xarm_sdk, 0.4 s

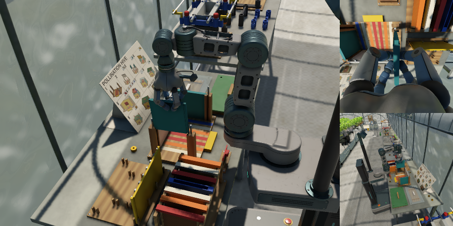R 477 -17 283, -3 0 -100, 81 59 -2, 18, tips 0 -19 155, 18 0 156, 0 18 156, -18 0 156. Base. Camera 231 975 1061, 19 -76 -62, -98 -19 -7
arm.set_servo_cartesian([477.1, -16.5, 283.0, -178.6, -1.1, 126.3])
arm.set_gripper_position(94)
arm.move_thumb(0.0, -18.6, 155.4)
arm.move_index(18.1, 0.0, 156.1)
arm.move_middle(0.0, 18.2, 156.4)
arm.move_ring(-18.1, 0.0, 156.2)
base.move(0.0, 0.0, 0.0)

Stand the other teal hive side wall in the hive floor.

arm.set_servo_cartesian([474.1, -15.9, 274.7, -179.1, -0.5, 126.3])
arm.set_gripper_position(15)
arm.move_thumb(0.0, 2.6, 144.1)
arm.move_index(-20.5, 0.0, 126.8)
arm.move_middle(0.0, -21.8, 124.4)
arm.move_ring(20.9, 0.0, 125.3)
base.move(0.1, 0.0, 0.0)
